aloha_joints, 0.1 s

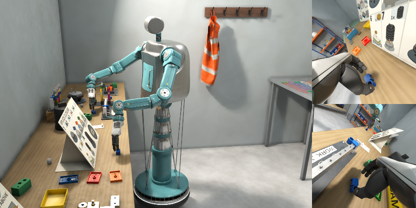R joints 47 40 -55 76 87 -59 -55, 493 -207 919, 0 0 -100, 30 95 0, 49, tips 15 15 124, 21 79 125, 4 78 125. L joints 33 39 -26 69 9 -80 80, 507 510 907, 0 0 -100, -32 -95 0, 49, tips 15 -14 124, 21 -79 126, 4 -79 125. Torso joints 432. Base. Camera 881 1978 1639, -37 -88 -31, -92 39 0
[0.575, 0.680, -0.455, 1.201, 0.152, -1.394, 1.405, 0.51, 0.015, -0.014, 0.124, 0.021, -0.079, 0.126, 0.004, -0.079, 0.125, 0.813, 0.690, -0.964, 1.318, 1.510, -1.025, -0.965, 0.51, 0.015, 0.015, 0.124, 0.021, 0.079, 0.125, 0.004, 0.078, 0.125, 0.432, 0.000, 0.000, 0.000]

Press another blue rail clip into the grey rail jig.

[0.575, 0.680, -0.455, 1.200, 0.152, -1.394, 1.404, 0.52, 0.015, -0.014, 0.124, 0.021, -0.079, 0.126, 0.004, -0.079, 0.125, 0.896, 0.593, -0.975, 1.111, 1.623, -1.233, -1.352, 0.51, 0.015, 0.015, 0.124, 0.021, 0.080, 0.125, 0.004, 0.078, 0.125, 0.432, 0.000, 0.000, 0.000]
